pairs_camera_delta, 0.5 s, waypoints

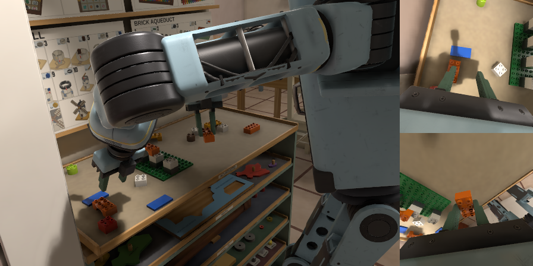R 22 -4 1066, 12 99 12, 97 -14 20, 31. L -218 121 839, -32 68 66, 69 -31 65, 47. Base. Camera 1305, -5 -92 -38

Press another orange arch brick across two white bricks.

R: position x=-66 y=+12 z=-43 rotation rx=-2.6 ry=-18.8 rz=-9.2 grip=-30 | L: position x=-8 y=+23 z=-31 | base forward=+0 left=+0 turn_left=+0.0
